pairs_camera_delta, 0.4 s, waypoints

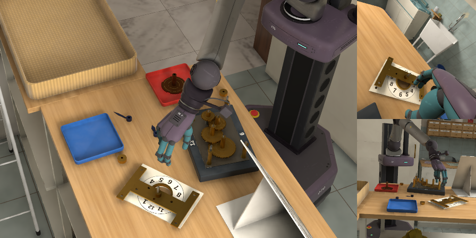R -7 92 1619, -4 68 74, -69 51 -51, 57, tips 15 11 124, 23 83 125, 7 83 126, -10 40 66, -22 39 60. Camera 1363, 4 -67 -74

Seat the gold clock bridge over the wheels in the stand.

position x=-49 y=+79 z=-37 rotation rx=+0.8 ry=-9.9 rz=-10.7 grip=+1 thumb thumb_x=+0 thumb_y=-1 thumb_z=+0 index index_x=+0 index_y=+0 index_z=+0 middle middle_x=+0 middle_y=+0 middle_z=+0 ring ring_x=+0 ring_y=+0 ring_z=+0 little little_x=+0 little_y=+0 little_z=+0
